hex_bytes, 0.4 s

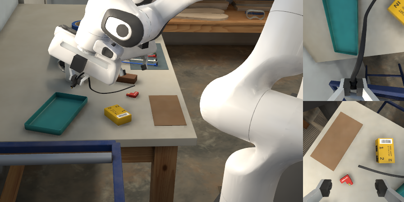R -35 567 1282, 30 87 -40, -80 0 -60, 72. L -184 517 1088, -35 94 0, 90 34 -27, 9. Camera 684, 2 47 88, 100 -4 0

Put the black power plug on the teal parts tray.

88A3AE71D8008008011A19A7575AD87A07E37B8FF2
